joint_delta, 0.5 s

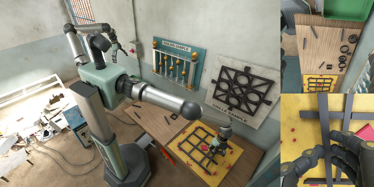R joints 65 89 -107 63 -51 18 -13, 273 -758 65, 1 1 -100, 12 99 1, 7, tips 0 -13 144, 23 12 146, 0 12 146, -23 11 147. L joints -18 135 39 119 -63 45 -34, 444 244 489, 5 -17 -98, 98 -17 8, 126, tips 0 76 145, 23 -74 147, 0 -74 147, -23 -74 147. Torso joints 840. Base. Camera -403 -732 1058, 57 53 -63, 61 -78 -10

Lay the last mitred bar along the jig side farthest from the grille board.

R448392410270579665551493t500512494i500494497m500494498r500493497 L501499499501499500499500 B500500500
